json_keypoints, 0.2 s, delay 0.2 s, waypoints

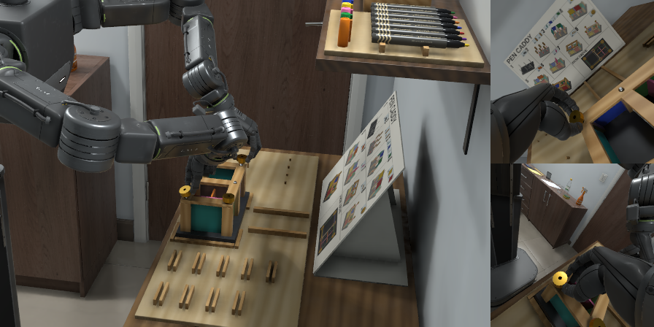R 452 -82 128, -20 -5 -98, -34 94 2, 9, tips 13 28 104, 20 51 105, 5 48 104, -9 36 48, -18 35 44. L 534 92 126, 1 0 -100, -100 0 -1, 17, tips 12 -25 104, 20 -54 106, 6 -54 105, -9 -36 47, -18 -35 43. Base. Camera 726 -1442 868, -11 89 -44, 99 14 4
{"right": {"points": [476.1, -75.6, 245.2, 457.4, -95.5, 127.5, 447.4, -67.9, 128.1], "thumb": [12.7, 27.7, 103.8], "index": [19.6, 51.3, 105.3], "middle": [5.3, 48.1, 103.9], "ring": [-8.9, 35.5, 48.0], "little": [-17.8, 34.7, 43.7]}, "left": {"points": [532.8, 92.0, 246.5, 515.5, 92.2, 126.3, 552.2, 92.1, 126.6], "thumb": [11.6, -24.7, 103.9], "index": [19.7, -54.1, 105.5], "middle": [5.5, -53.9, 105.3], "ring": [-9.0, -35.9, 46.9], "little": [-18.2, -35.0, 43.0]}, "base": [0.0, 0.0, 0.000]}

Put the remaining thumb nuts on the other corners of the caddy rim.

{"right": {"points": [474.3, -75.1, 246.4, 456.4, -94.6, 128.6, 447.0, -68.6, 129.0], "thumb": [12.7, 28.7, 103.8], "index": [19.6, 49.3, 104.9], "middle": [5.3, 48.5, 104.0], "ring": [-8.8, 34.9, 51.9], "little": [-17.8, 33.7, 46.7]}, "left": {"points": [532.9, 91.9, 249.1, 523.2, 92.2, 129.0, 544.9, 92.2, 129.2], "thumb": [13.8, -39.2, 99.3], "index": [18.0, -45.2, 103.0], "middle": [5.5, -45.9, 102.5], "ring": [-9.1, -36.0, 46.8], "little": [-17.6, -34.2, 43.6]}, "base": [0.2, -0.1, 0.000]}
